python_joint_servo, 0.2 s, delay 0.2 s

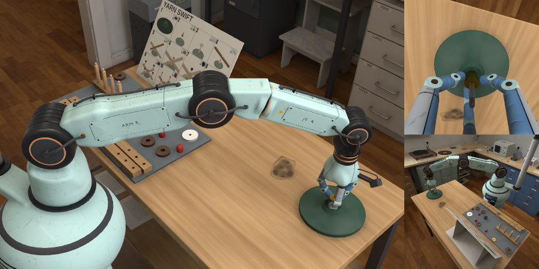R joints 53 68 40 4 70 158, 414 -559 55, 0 1 -100, -84 54 1, 26, tips 0 -22 147, 14 17 145, -18 2 145. Torso joints 317. Base. Camera -504 -771 1039, 62 44 -65, 57 -82 -1
arm.servo_j([0.925, 1.185, 0.704, 0.066, 1.214, 2.761])
arm.gripper.move(0.026)
arm.move_thumb(0.000, -0.022, 0.147)
arm.move_index(0.014, 0.017, 0.145)
arm.move_middle(-0.018, 0.002, 0.145)
torso.move(0.317)
base.move(0.000, 0.000, 0.000)

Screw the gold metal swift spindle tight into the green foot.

arm.servo_j([0.927, 1.189, 0.700, 0.064, 1.213, 1.949])
arm.gripper.move(0.036)
arm.move_thumb(0.000, -0.025, 0.147)
arm.move_index(0.021, 0.014, 0.146)
arm.move_middle(-0.024, 0.013, 0.146)
